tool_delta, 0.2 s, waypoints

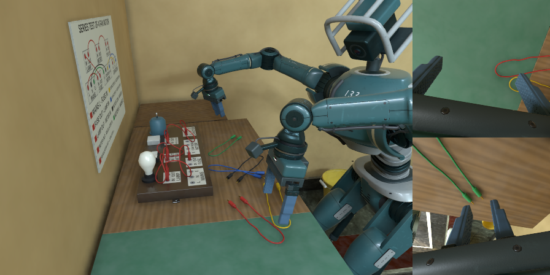R 39 462 1396, 26 96 14, -57 4 82, 28. L 136 421 615, -18 98 -1, -10 0 99, 110. Base. Camera 595, -2 38 92, 100 5 0

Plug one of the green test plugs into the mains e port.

R500483544498465505500 L500501501500500500500 B500500500
